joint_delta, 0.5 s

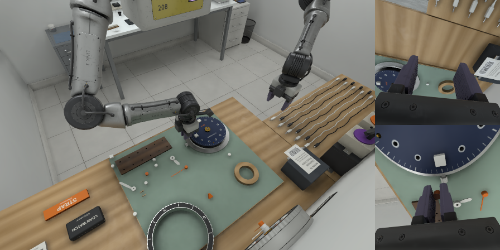R joints 35 35 -84 112 39 -83 -12, 313 -114 81, -1 0 -100, 100 -1 -1, 12. L joints 73 49 -105 107 70 -68 -22, 450 248 191, 0 1 -100, 100 9 0, 60. Torso joints 568. Base. Camera 736 -409 756, -52 37 -77, 56 83 2

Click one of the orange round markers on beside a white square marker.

R526404508385515502471488 L500500500500500500500500 B500500500
